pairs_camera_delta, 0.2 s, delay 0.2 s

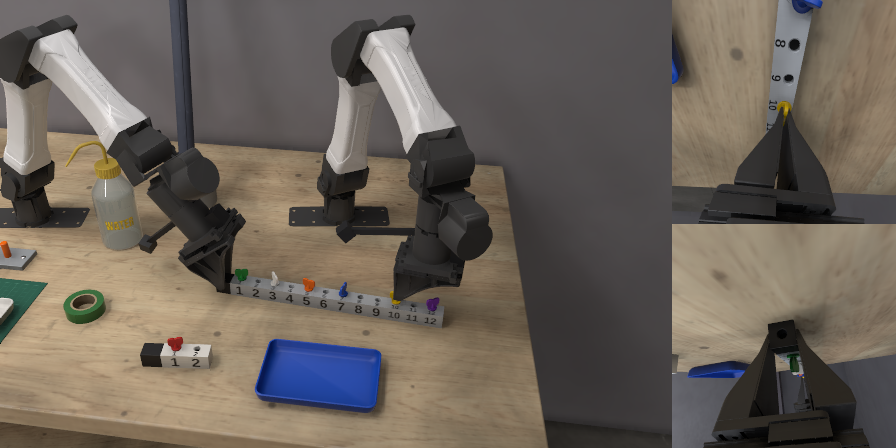R -194 94 1077, 59 73 34, 22 -55 81, 25. L 99 111 1015, -2 83 56, 27 -53 80, 2. Camera 710, 1 -82 -57

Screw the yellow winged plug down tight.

R: position x=+0 y=+0 z=+0 rotation rx=-0.1 ry=+0.0 rz=+0.0 grip=-10 | L: position x=-1 y=+1 z=-1 rotation rx=-1.0 ry=+42.2 rz=+28.2 grip=-2
